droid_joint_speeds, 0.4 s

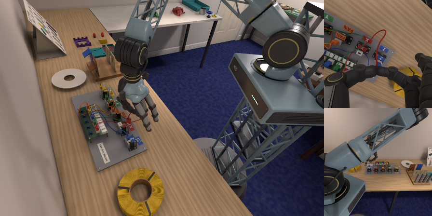R joints 40 61 63 118 109 -55 100, 618 81 194, -3 2 -100, -81 58 3, 0, tips 0 -14 157, 30 95 176, 0 5 160, -30 100 175. Torso joints 664. Base. Camera 601 589 762, -14 -68 -72, -99 7 12

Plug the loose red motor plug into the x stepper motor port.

[0.11, 0.03, -0.02, 0.33, -0.28, 0.07, -0.66, 1.00, 0.000, 0.000, 0.000, 0.000, 0.000, 0.000, 0.000, 0.000, 0.000, 0.000, 0.000, 0.000, 0.000, 0.000, 0.000, 0.000]
